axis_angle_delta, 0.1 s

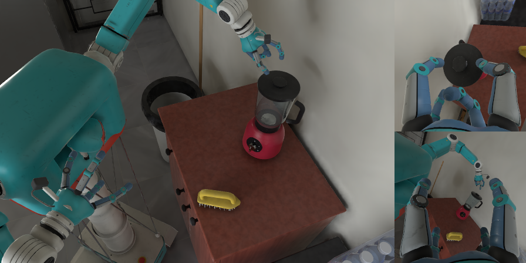R 291 -102 506, -1 100 -7, 97 -1 -25, 126, tips 0 -73 123, 72 0 123, 0 72 123, -72 0 123. L 510 479 457, 61 9 -78, 22 -97 6, 79, tips 0 46 123, 46 0 123, 0 -46 123, 17 0 79. Camera 637 -320 1113, -26 54 -80, 90 43 0

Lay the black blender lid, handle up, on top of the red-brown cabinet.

right position: 0.1 0.0 0.0
left position: 1.8 0.3 -1.4; rotation: 0.40 0.69 0.61 4.4; gripper: 7.9; thumb: 0.0 0.0 0.0; index: 0.0 0.0 0.0; middle: 0.0 0.0 0.0; ring: 0.0 0.0 0.0
